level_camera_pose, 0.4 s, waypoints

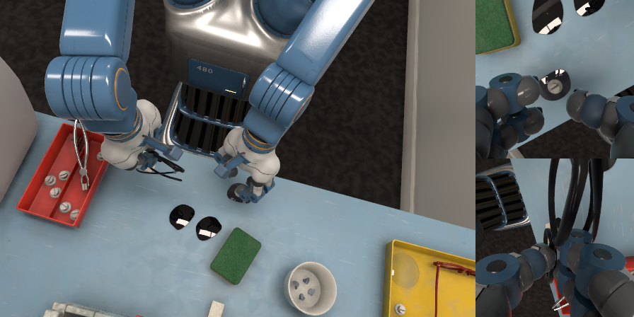R -79 561 234, 16 98 10, -49 16 -85, 0, tips 0 -11 115, 15 9 120, -15 9 120. L 93 616 207, -13 96 -26, -72 9 69, 18, tips 0 20 107, 15 -20 109, -15 -20 109. Camera 719, 13 92 37, 99 -14 0
R480640309516598510451516415000t500500500i500500500m500500500 L523654302487596474428509569018t500500500i500500500m500500500

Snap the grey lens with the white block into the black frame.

R484643307537592492419528449000t500511493i501487493m499487493 L525661302494595469432519571019t500501501i500500501m500500501
